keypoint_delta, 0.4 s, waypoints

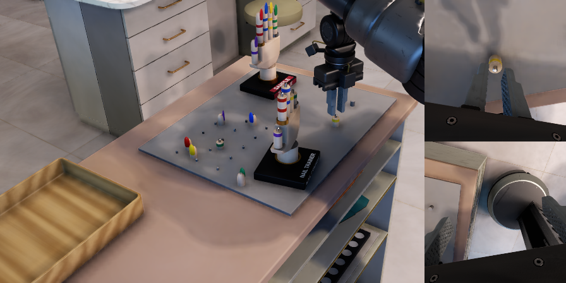R 551 448 1175, 0 100 0, 98 0 -21, 110. L 254 649 1075, 0 100 0, 91 0 42, 18. Camera 708, -5 56 83, 100 8 0

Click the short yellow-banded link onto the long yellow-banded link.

R500500500 L500513501
